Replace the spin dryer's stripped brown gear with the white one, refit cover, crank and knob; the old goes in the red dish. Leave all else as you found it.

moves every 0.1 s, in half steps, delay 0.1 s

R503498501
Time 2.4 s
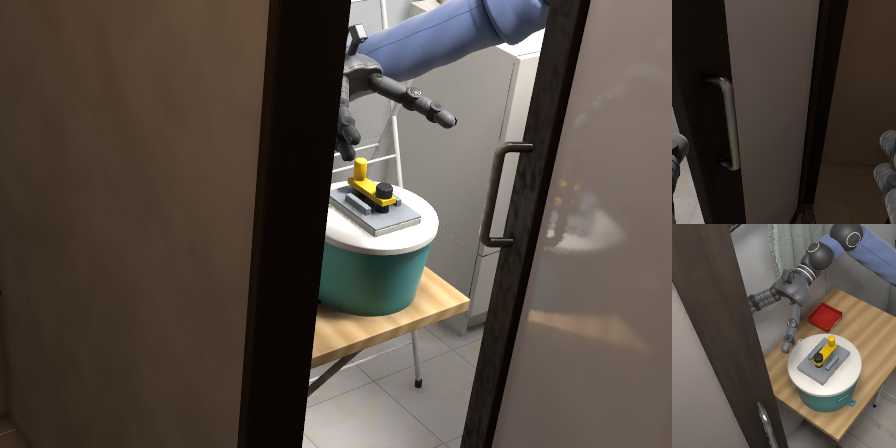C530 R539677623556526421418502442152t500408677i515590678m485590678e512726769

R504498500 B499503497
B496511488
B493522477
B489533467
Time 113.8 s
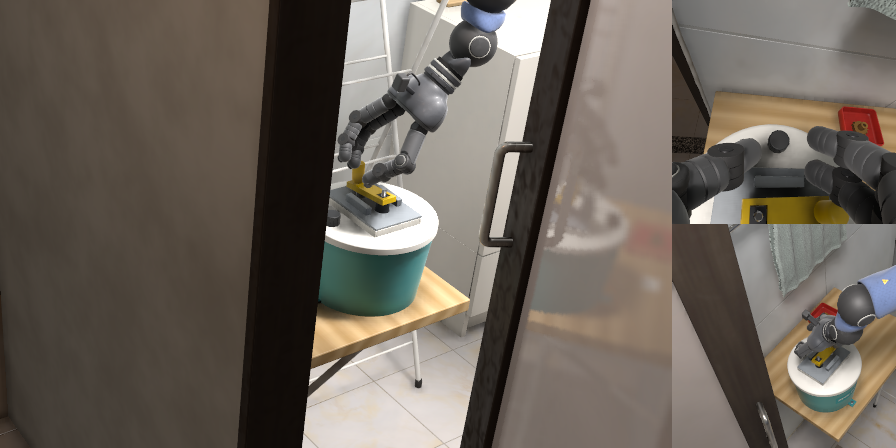C530 R531710656441577476446484583036t500470676i515528678m485529678e581601776

hold
R494504496505500490500t500502500i500499500m500498500
R485512493511500477500t500503500i500498500
R474520488516500462500t500501500i500499500
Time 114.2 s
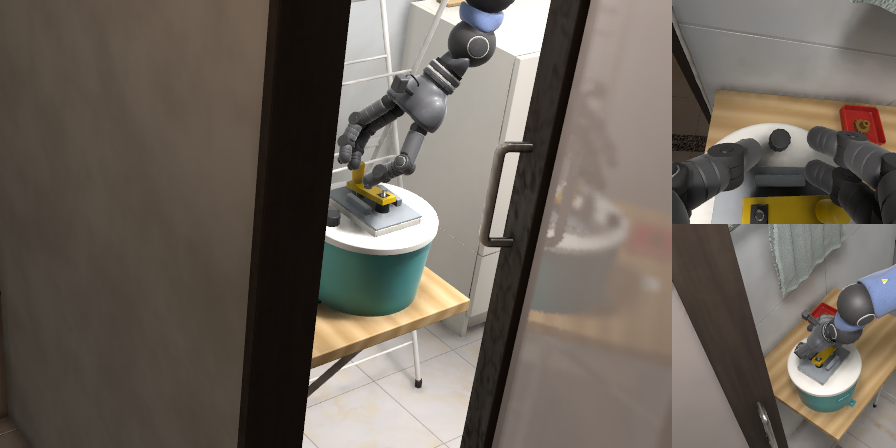C530 R531710655443579477445485582035t500470676i515528678m485529678e580601775

R467526485519500453500t500504499i500497499m500497499
R464530484521500447500t500499500i500500501m500500501
R467534487523500447500i500500501e470508392
R478540487519500454500t500498501i500501501m500501501e473514393
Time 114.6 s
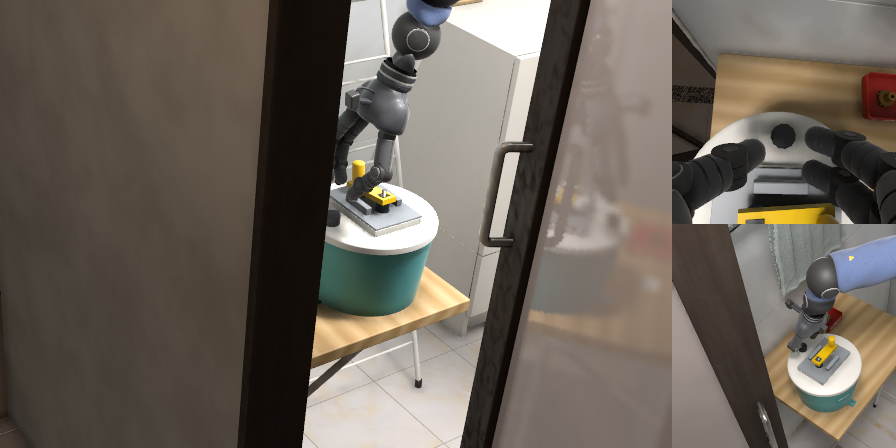C530 R524717653473596489441493581030t500473676i515526678m485526677e576601761

R488546492515500467500
R497540497508500482500
R502528499
R503512501
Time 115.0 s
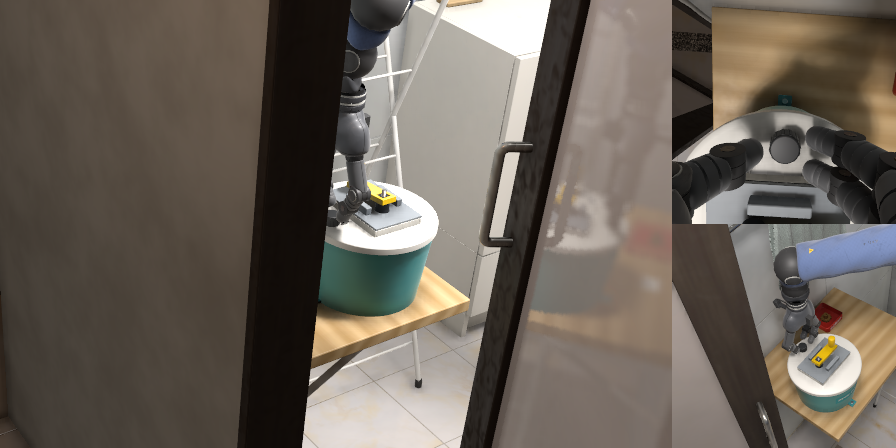C530 R521728651500600499440501580033t500471677i515527679m485527679e571605743

hold
R504498499
R504498499
Rt500505500i500494500m500495500
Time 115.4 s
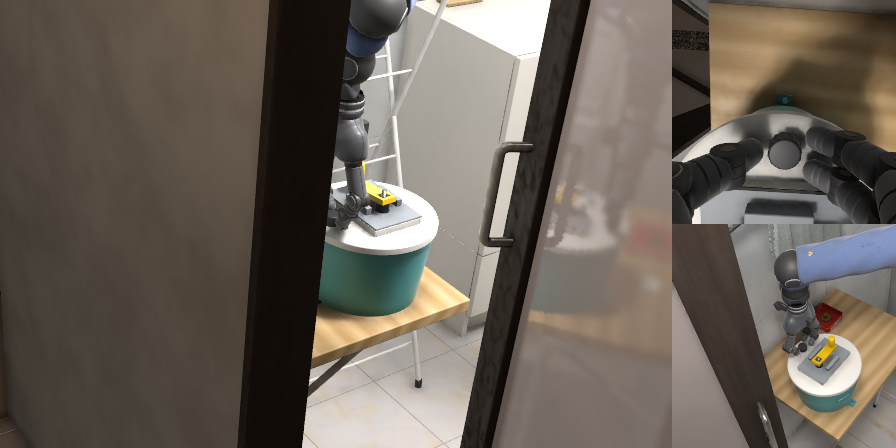C530 R521730652500600499440500580033t500471677i515527679m485527679e571606743

R502498499m500494500
R504498499502502499500t500506500i500494500m500494500
R504498499t500506500i500494500m500494500
Rt500505500m500495500
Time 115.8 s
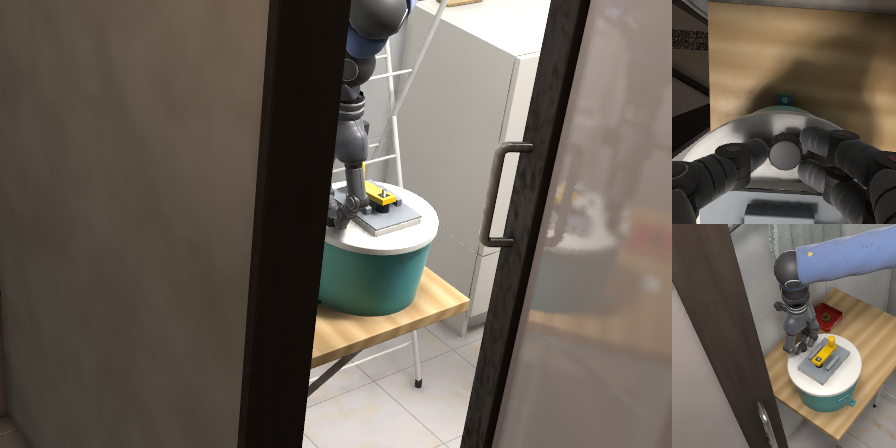C530 R521730651500600500441500581022t500477677i515521679m485522679e571606742

Rt500503499i500496499m500497499
Rt500507497i500494497m500494497
Rt500511495i500491496m500491496
R502494499
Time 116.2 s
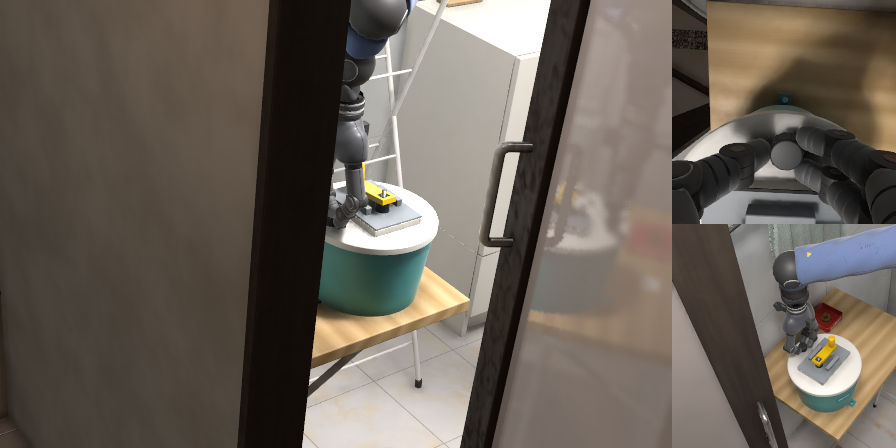C530 R521730652500600500441500581018t500478677i515519679m485519678e571606742

R502482499t500512496i500491497m500491497
R504466500500498500500
R504442500500492500500
R507422502500488500500
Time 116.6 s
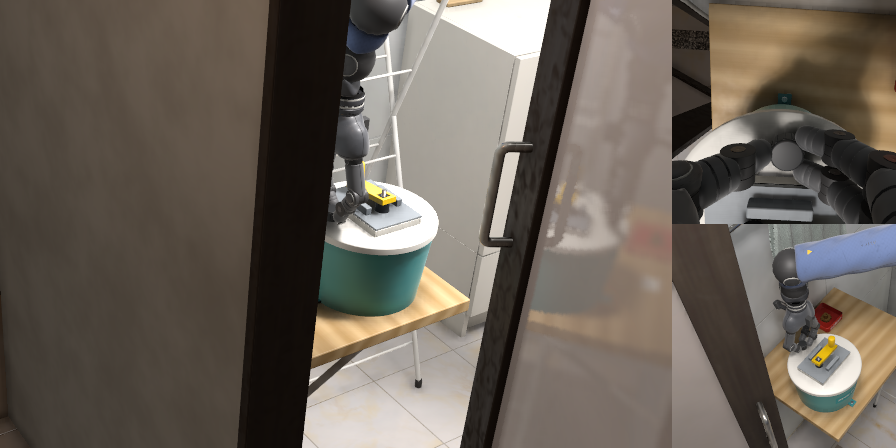C530 R521727652500600500441500580016t500479676i515519678m485519678e571605742

R526416507500478500500
R551424515502468499500
R575452523502464499500e522464541
R588484529500462500500e518478549
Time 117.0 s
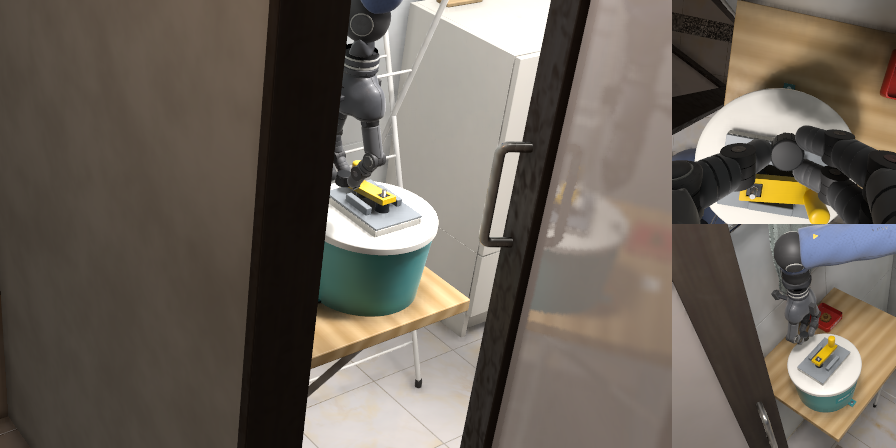C530 R526710654500600500428500570016t500479676i515519678m485519678e575595747

R576508525499468498500
R551520515501478497500
R524526506501486497500
R509524501
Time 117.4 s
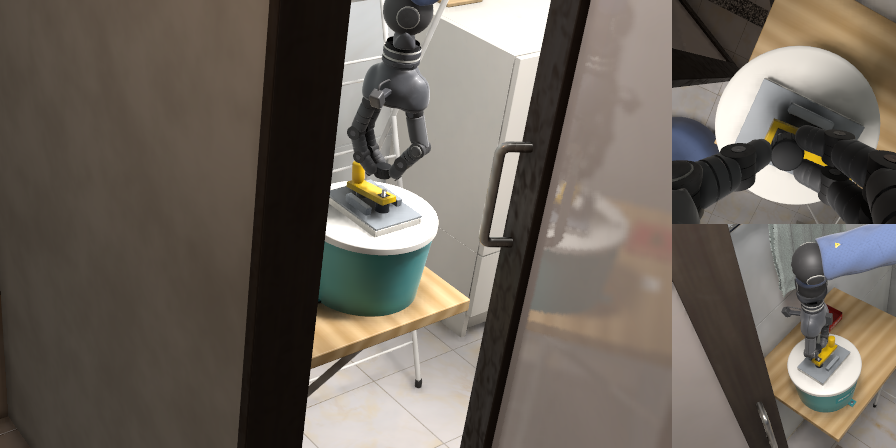C530 R541710659499600500414500551016t500479676i515519678m485519678e578592756

R504512500
R504502499500500500500
R504496499
hold
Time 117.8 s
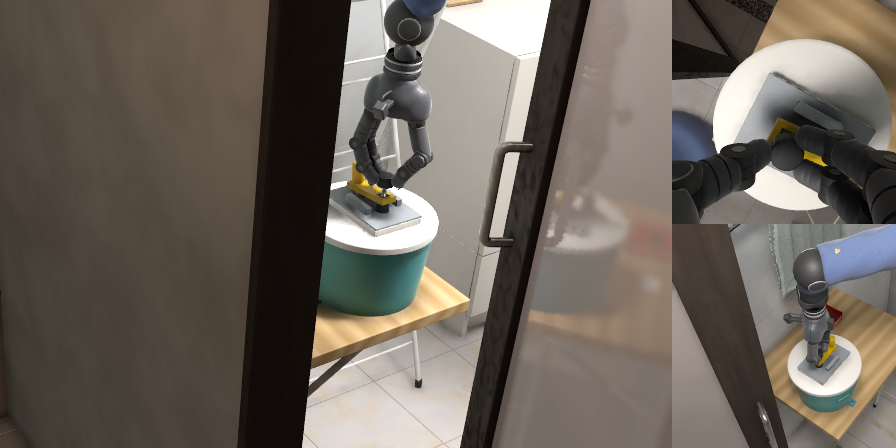C530 R542714659500600500412500548016t500479676i515519678m485519678e578594756

hold
hold
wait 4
R501500497
R501502497
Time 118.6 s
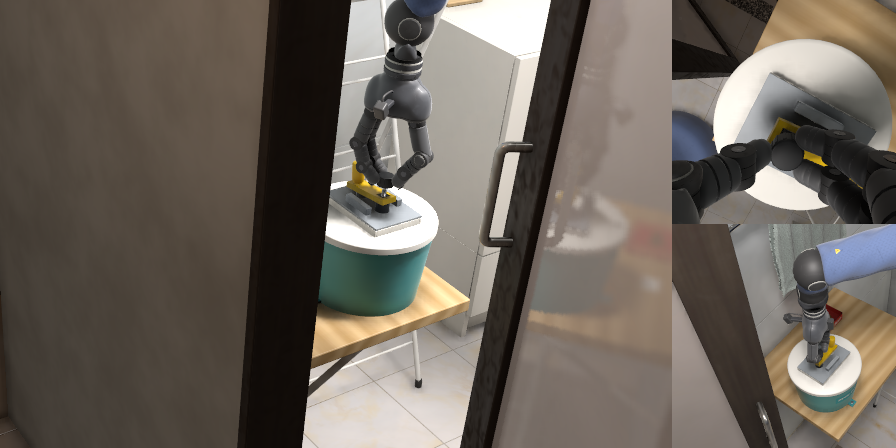C530 R542714659500600500412500548016t500479676i515519678m485519678e578594756

R503502497
R504502499
R502502499
R502504499
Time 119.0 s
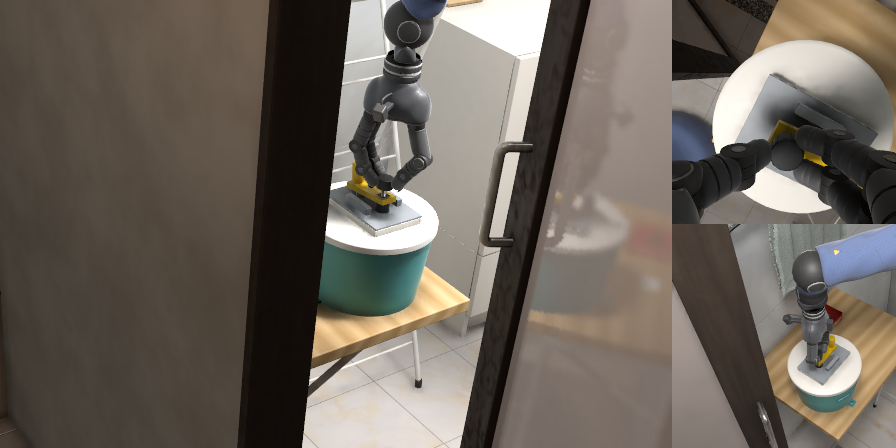C530 R542715659500600500412500548016t500479676i515519678m485519678e577594756

R504506499
R504506499
R502504499
R502504499
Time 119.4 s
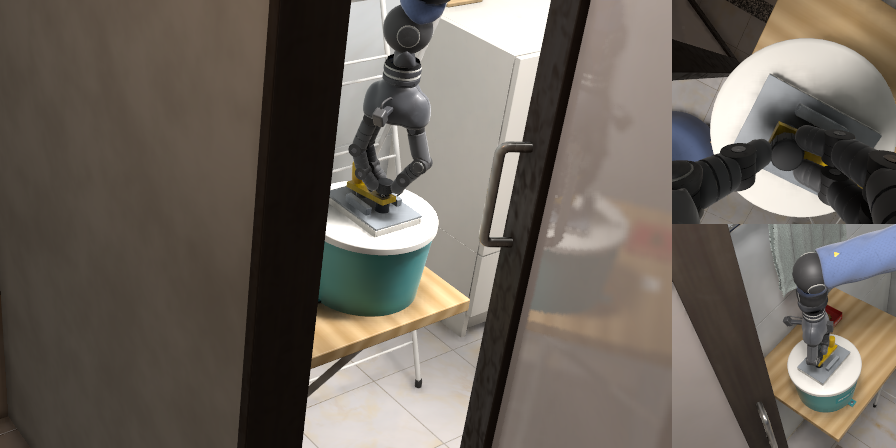C530 R542717659500600500412500548016t500479676i515519678m485519678e577595756

R502506499
R502506499
R502496499
hold
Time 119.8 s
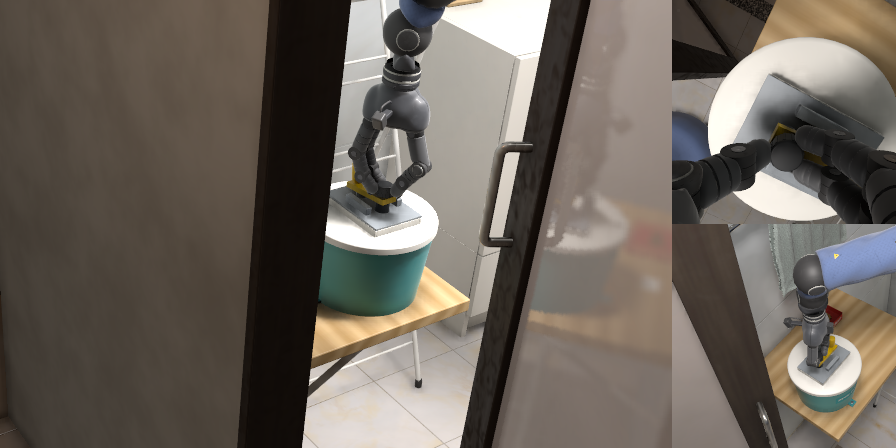C530 R542718659500600500412500548016t500479676i515518678m485519678e576596756

hold
hold
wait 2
R502498499501516502500
R501498502501534502500
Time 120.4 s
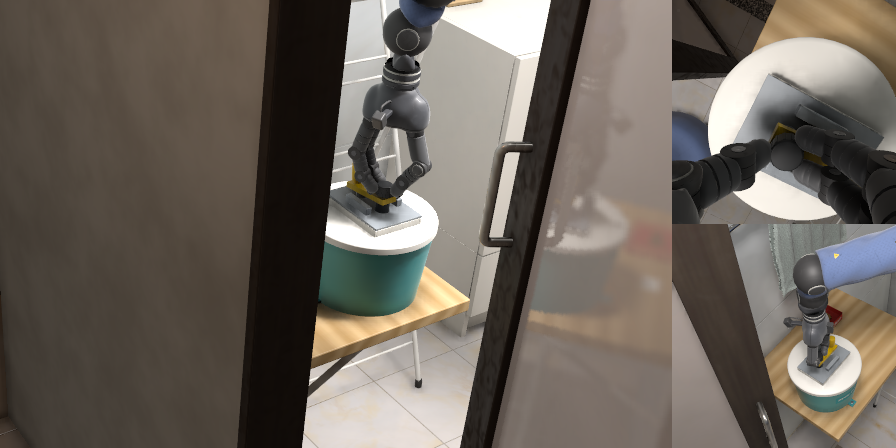C530 R542718659500600500413500550016t500479677i515518678m485519678e577596756

R501498502500552500500
R500500500500566500500
R500498500500580500500e493520505
R501498502500590500500
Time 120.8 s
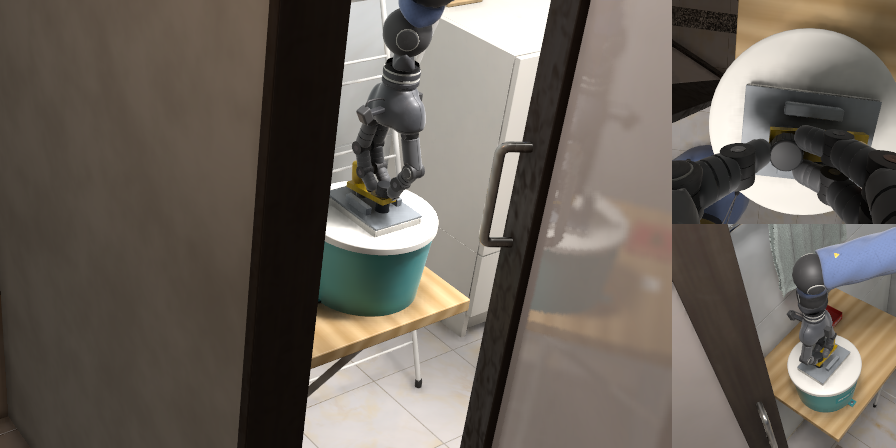C530 R542718659500600500442500581016t500479677i515518678m485518678e576599757

R501500502501594502500
R501500502501596502500e493522505
R503498501500596500500
R503500501500594500500
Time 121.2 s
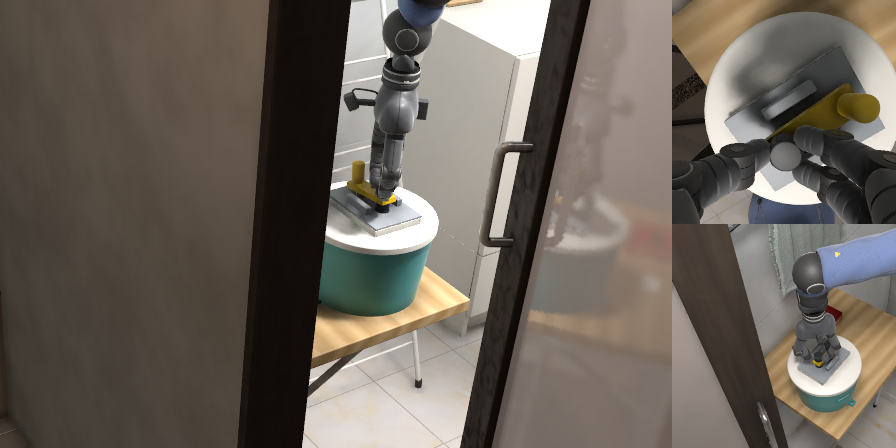C530 R541718659500600500509500600016t500479677i515518678m485518678e574603758

R503500501500594500500e494520502
R503498501500596500500
R503498501500596500500
R503500501500594500500t500513495i500493498m500493498
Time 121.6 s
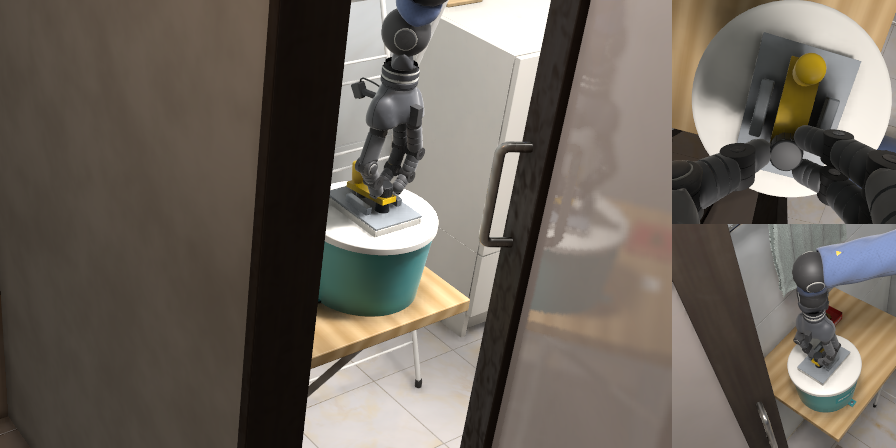C530 R541718659500600500579500562016t500479677i515518678m485518678e573608760

R503500501500594500500e494520502
R503500501500594500500
R504500500500592500500e496516501
R504500500500592500500
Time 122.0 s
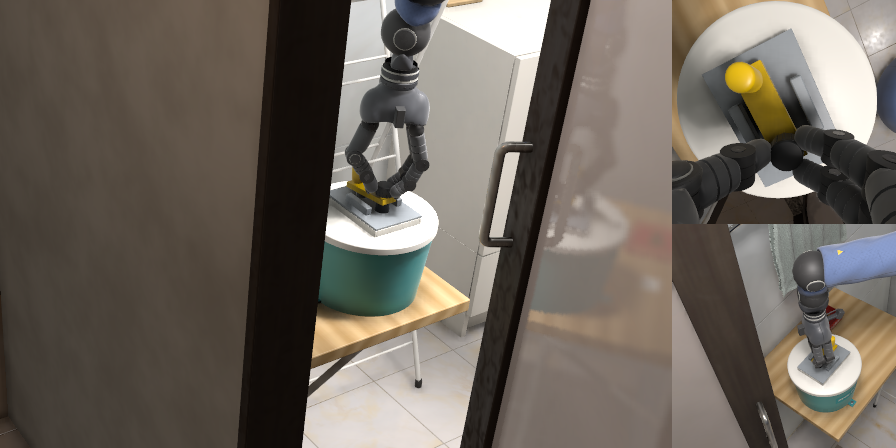C530 R541718659500600500600500504016t500479676i515518678m485519678e573611760

R504498500500590500500e499502498
R504498500500588500500e502486495
R504500499500588500500
R504500499500590500500e496514501
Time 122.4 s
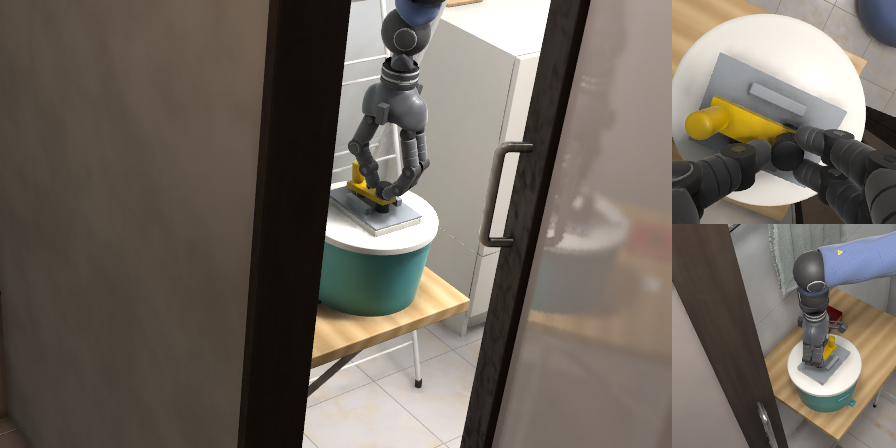C530 R541718660500600500579500439016t500479676i515518678m485519678e573610760

R504500499500592500500
R504500499500590500500e498508501
R504498499500586500500e503486497
R504498499500588500500e501492497
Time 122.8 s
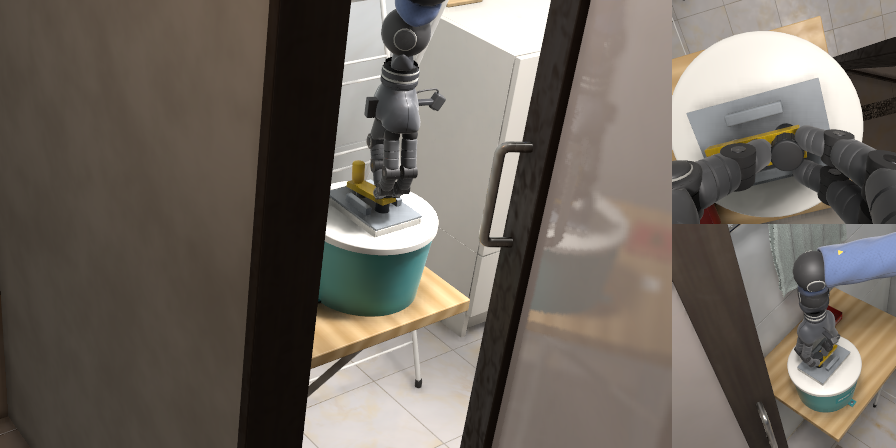C530 R541718660500600500515500401016t500479676i515518678m485519678e573610760

R503500497498592501500
R503500497498592501500e496520506
R503498497500588500500
R503498497500586500500e500496496
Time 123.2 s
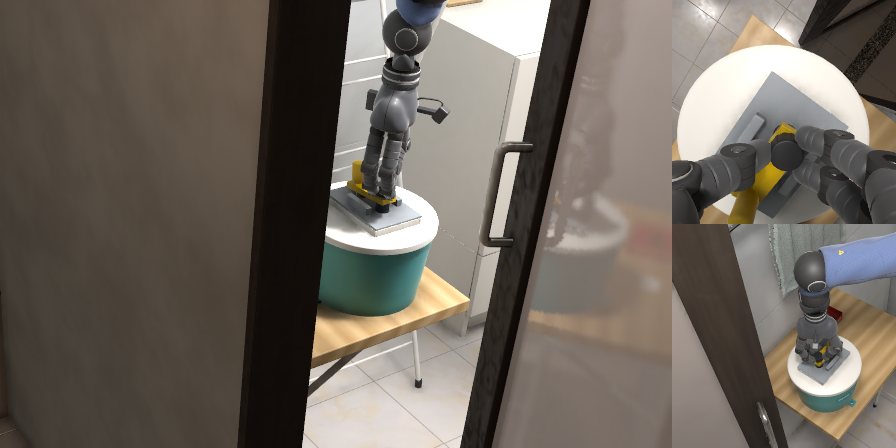C530 R542718660500600500455500411016t500479676i515518678m485519678e572612761

R501500497501586502500e503484497
R501498497501586502500
R501498497498564501500e499508503
R499500498498528501500
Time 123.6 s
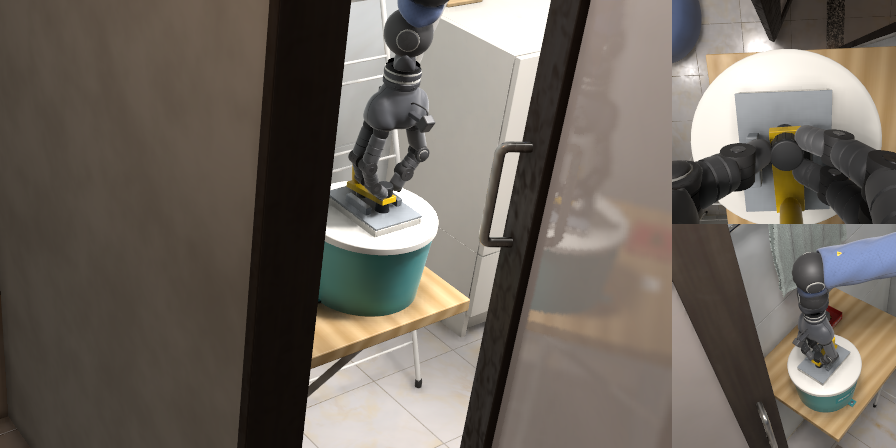C530 R542719659500600500409500458016t500479676i515518678m485518678e573611760

R500498500500506500500
hold
R502498499500500500500
hold
hold
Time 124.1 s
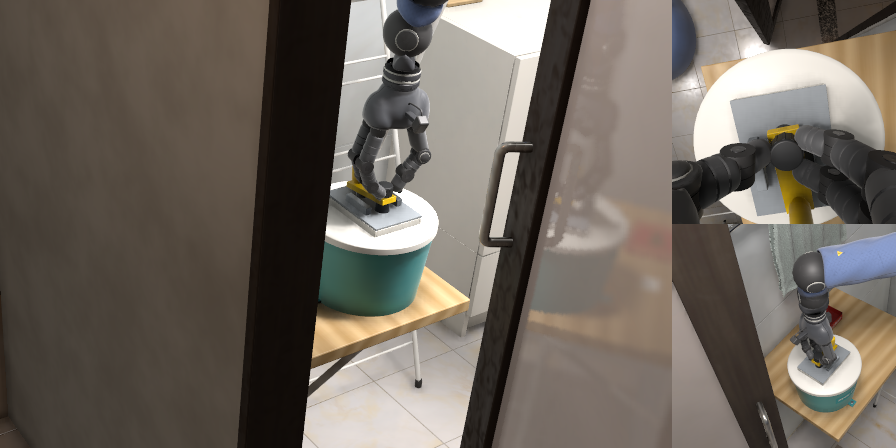C530 R542719659500600500408500461016t500479676i515518678m485518678e573610760

hold
hold
R502498499501494502500t500507498i500495499m500496499e501494497
R501498497501490502500t500501500i500499500m500499500e502488495
R501498497500484500500t500499500i500501500m500501500
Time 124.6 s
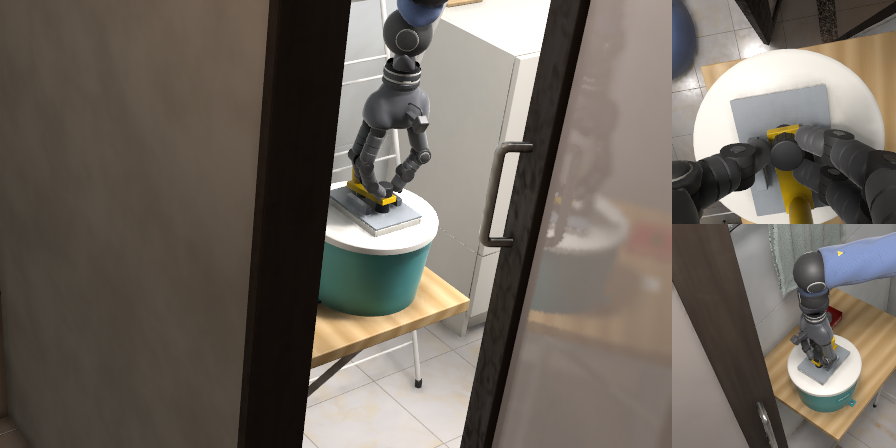C530 R542719659500600500408500460017t500479676i515518678m485518678e573610760

R500496500500476500500t500498500i500503500m500503500
R502494499500462500500t500497500i500504500m500504500e502492499
R502492499500448500500t500497500i500504500m500504500
R504490499500428500500t500498499m500503500
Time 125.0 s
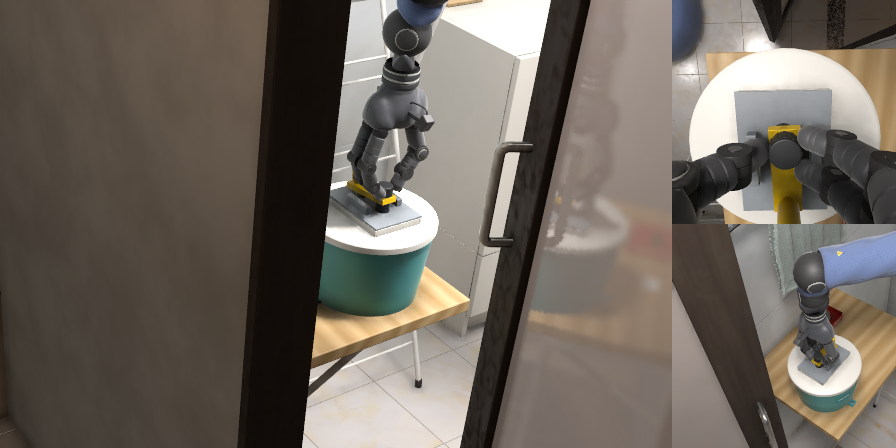C530 R542718660500600500417500444022t500476677i515521679m485521678e573607760

R504488499500414500500i500503500m500502500e505482496
R502490499501408502500e506478493
R502492499501406502500m500501500e504484494
R502496499502406499500e503486490
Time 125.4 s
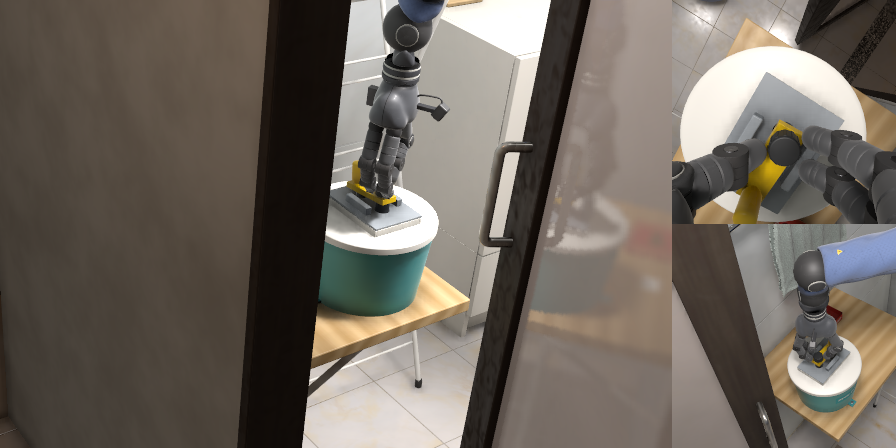C530 R542717659500600500465500406028t500474676i515525679m485524678e575603759

R500496500502408499500
R502498499500408500500
R502498499500406500500e504484494
R502496499501406502500
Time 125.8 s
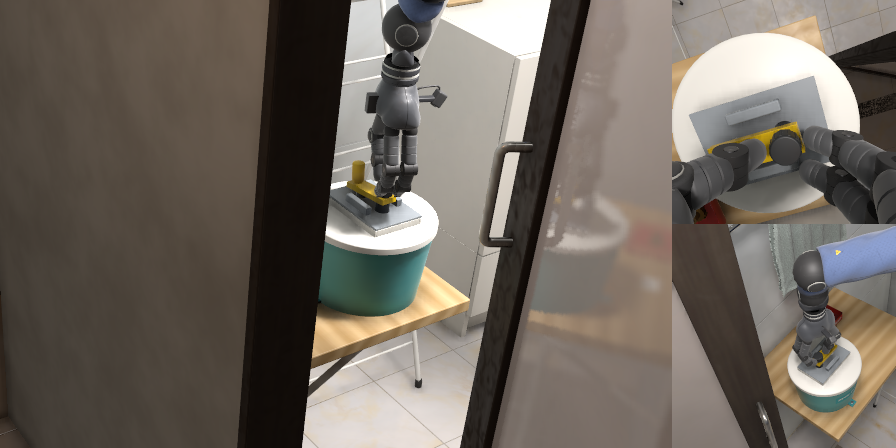C530 R541717659500600500535500406028t500474676i515525679m485524678e576600758

R503494497501406502500
R504496499502406499500e505482490
R502496499502406499500
R501496497500406500500e507480491
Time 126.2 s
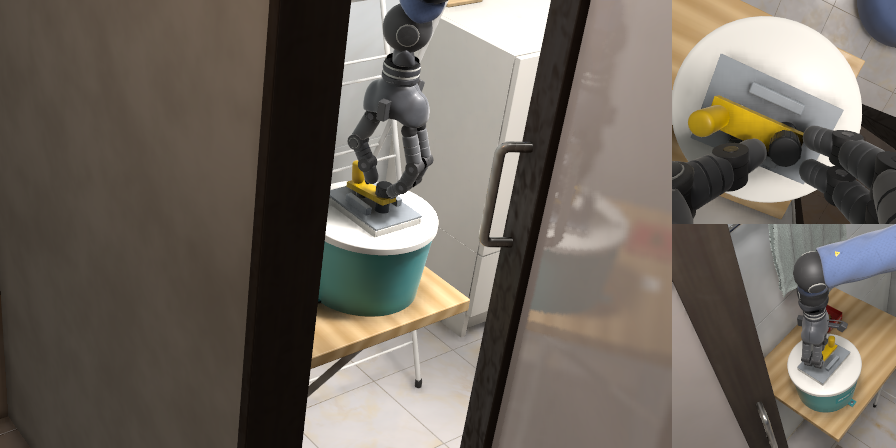C530 R541717659500600500589500454028t500474676i515525679m485524678e577595756

R502498499500404500500
R504494499500402500500
R504496499500404500500e507480489
R502498499501404502500
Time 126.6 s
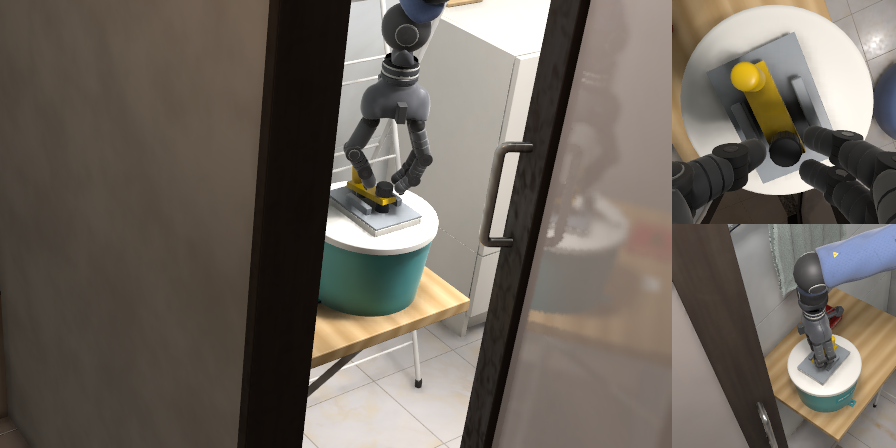C530 R541716659500600500597500525028t500474676i515525679m485524678e579590754

R503496497501402502500
R504496499500402500500e509478484
R504496499500402500500
R504494499500404500500
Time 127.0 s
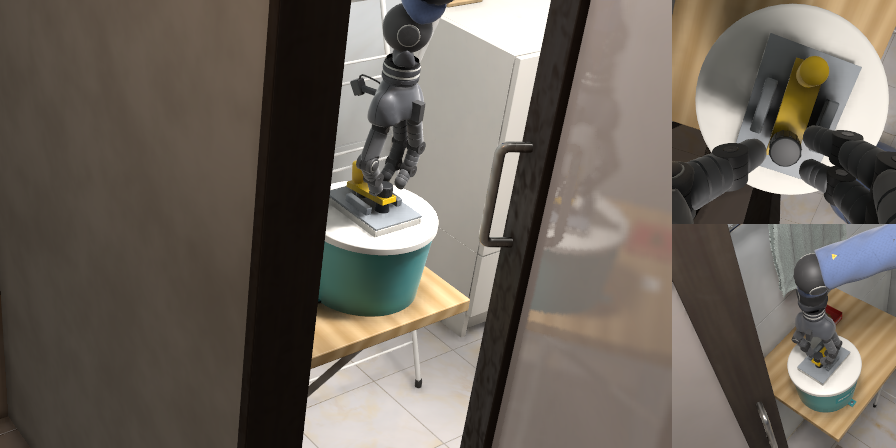C530 R541717659500600500554500584028t500474676i515525679m485524678e581584751

R504498500500402500500e508478482
R504500499500402500500
R504502499501404502500
R503506501501404502500
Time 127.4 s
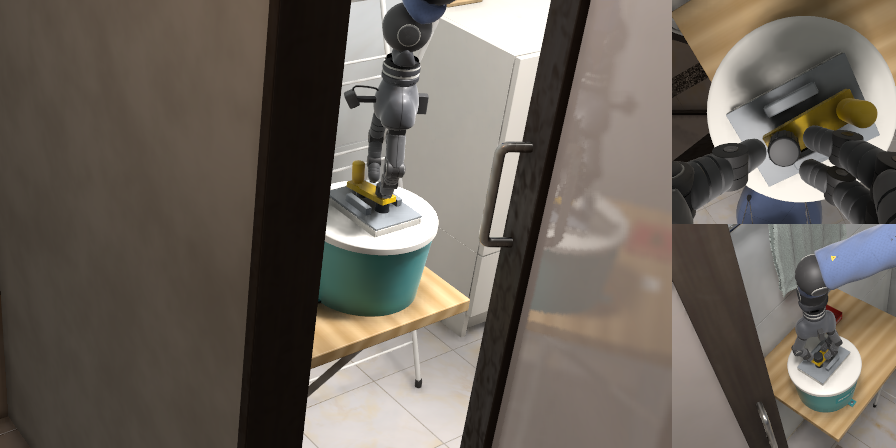C530 R542717659500600500482500598028t500474676i515525679m485524678e584578747

R503504501502414499500e509482478
R504500499500452500500
R503498497500486500500
hold
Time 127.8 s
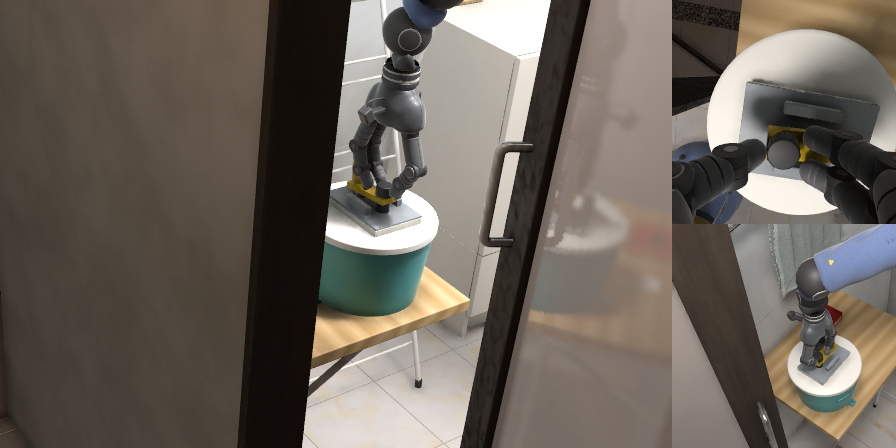C530 R542718659500600500431500572028t500474676i515525679m485524678e586574744

hold
R502498499500504500500t500504501i500494500m500495500e492514507
R504496499500510500500e486524514
R504498499500516500500i500494500m500495500e482534520
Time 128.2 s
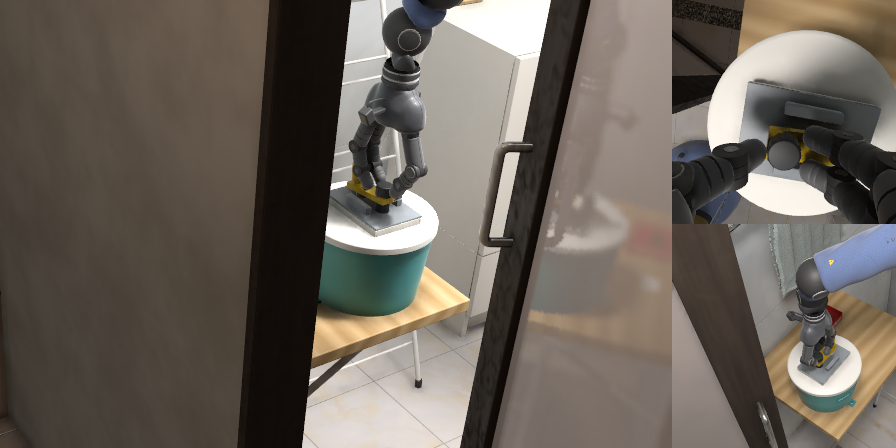C530 R542718659500600500432500573025t500475677i515523679m485522678e585576745

R502498499501522502500t500501499i500498499m500499499e477546525
R502498499501536502500t500504498i500497498m500497499e474560533
R502498499500552500500t500509496i500494497m500494497e470570535
R502498499500572500500t500511496i500493497m500493497
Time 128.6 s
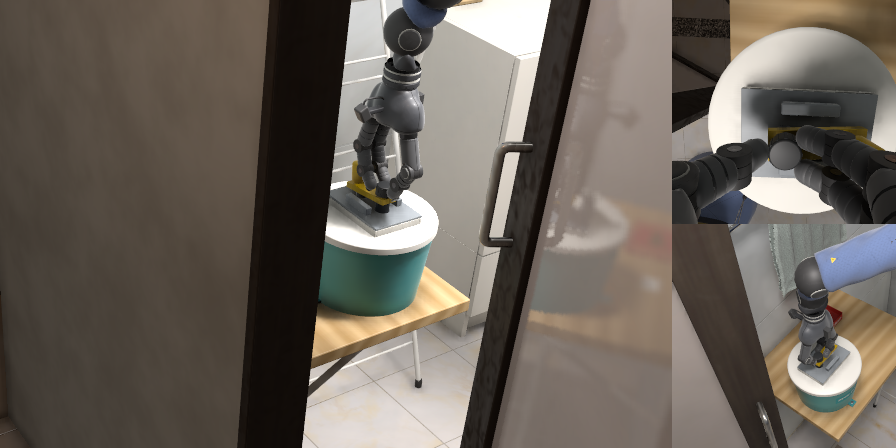C530 R542718659499600500446500584020t500476677i515519678m485520678e581583750

R502498499500588500500
R502496499500596500500t500511496m500494498
R502496499500598500500i500494498e491526510
R502496499500598500500
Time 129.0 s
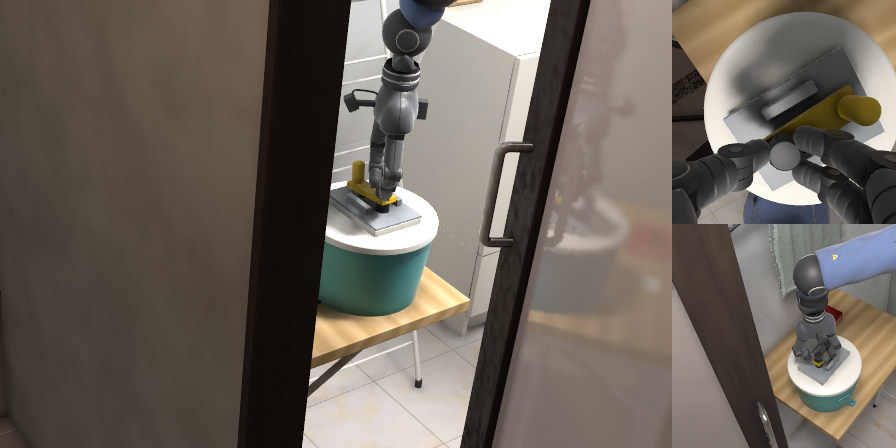C530 R541718659500600500516500599017t500478676i515517677m485518677e577594755

R502496499500598500500
R503496501499596503500e492522507
R503496501499592503500e498504501
R502496499500588500500
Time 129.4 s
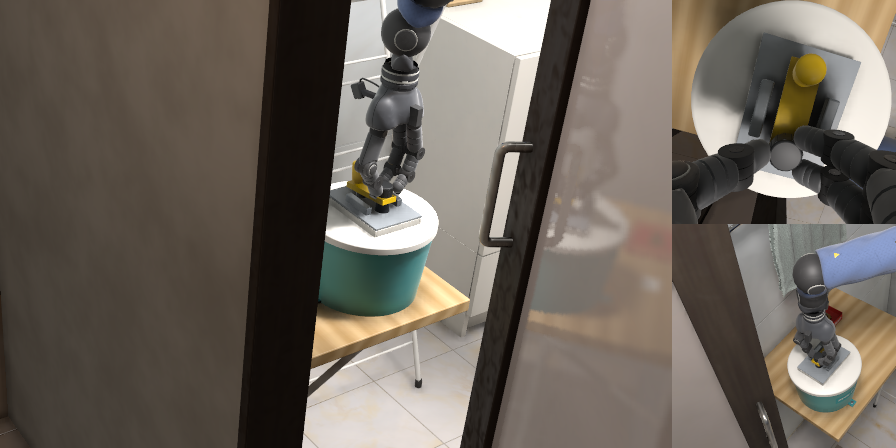C530 R541718659500600500572500569017t500478676i515517677m485518677e576597756

R502496499500588500500e494518502
R503496501500590500500
R504496500500592500500e493520505
R504496499498594501500
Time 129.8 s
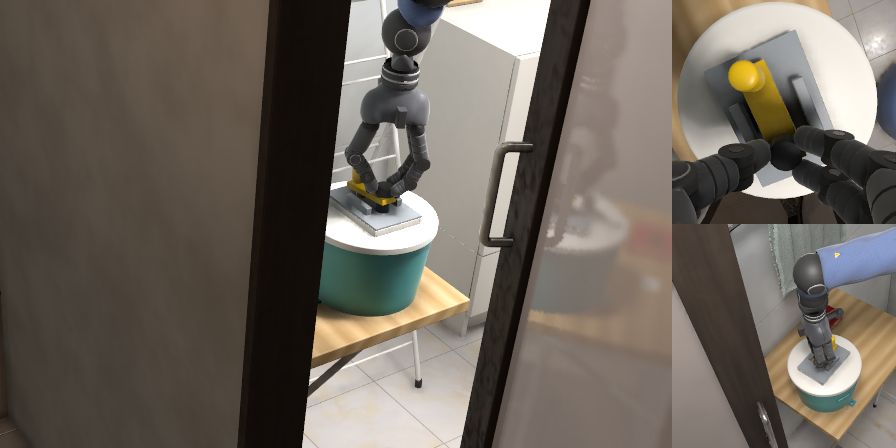C530 R541718659500600500600500499017t500478676i515517677m485518677e575601757

R504498499498594501500
R504496499500594500500e493524503
R504496499500594500500
R504498499500592500500e494518502
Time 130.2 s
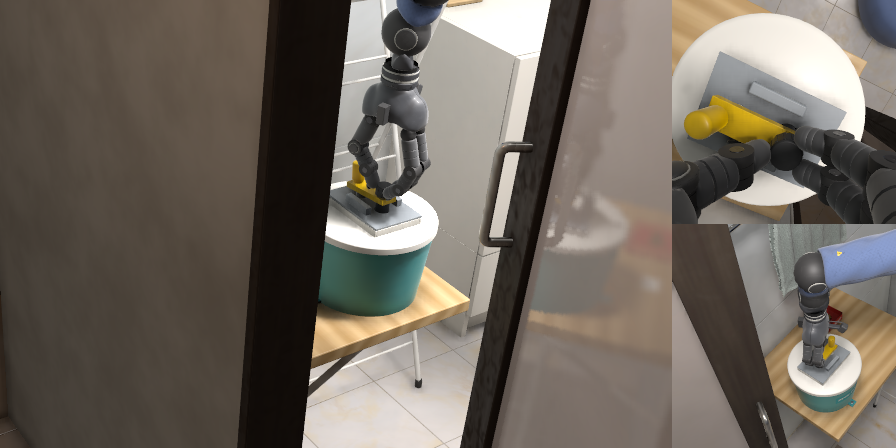C530 R541718659500600500580500440017t500478676i515517677m485518677e574604759

R504496499500592500500
R504496499500594500500
R504498499500594500500e495520504
R504496499500594500500
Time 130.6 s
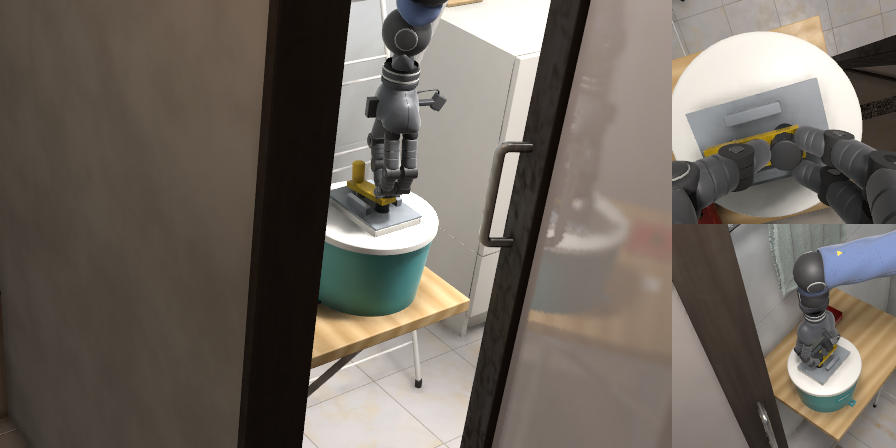C530 R542719660500600500512500401017t500478676i515517677m485518677e573609760

R504496499500594500500e496516500
R502498499500594500500
R504496499501592502500
R504496499501590502500e499500498
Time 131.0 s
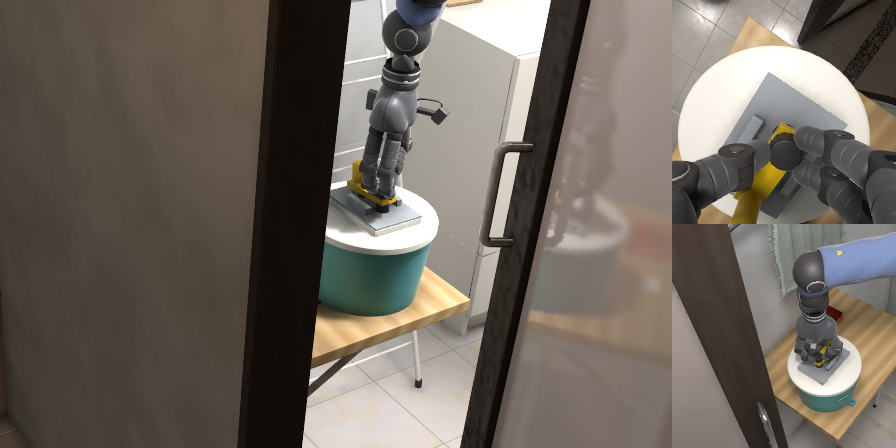C530 R542719659500600500451500413017t500478676i515517677m485518677e572611760

R501498497498588501500e505480496
R502496499498566501500
R502496499500532500500
hold
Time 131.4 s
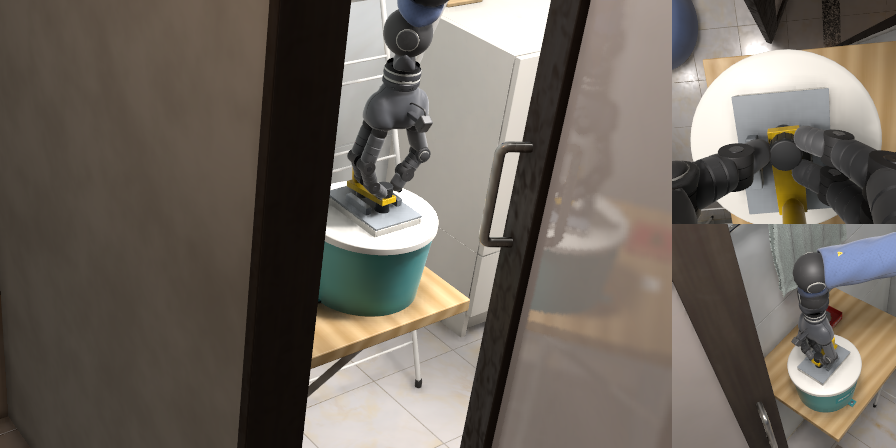C530 R542718659500600500410499457017t500478676i515517677m485518677e573610760

hold
R502496499500500500500
hold
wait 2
R502496499500494500500t500508497i500495498e501494497
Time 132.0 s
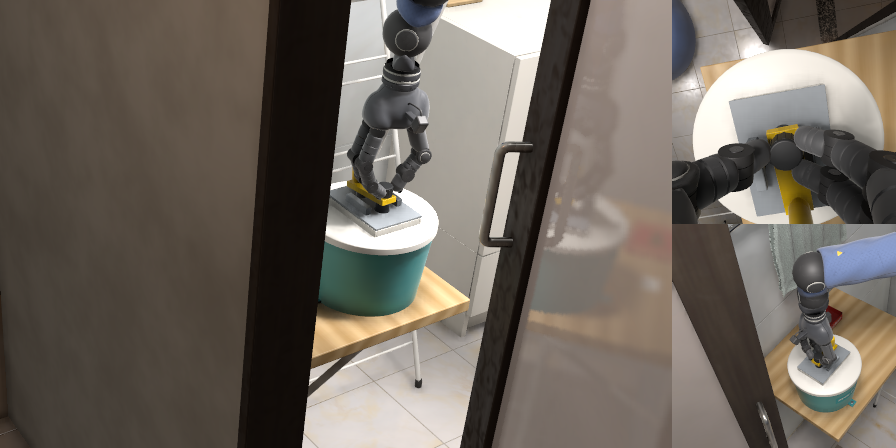C530 R542719659500600500408500461017t500478676i515517677m485518677e573610760

R502496499500490500500t500504499i500498499m500497499e503486497
R502496499501484502500t500499500i500501500m500501500e502488495
R502494499501476502500t500498500i500502500m500502500
R503492501500462500500t500498500i500502500m500503500
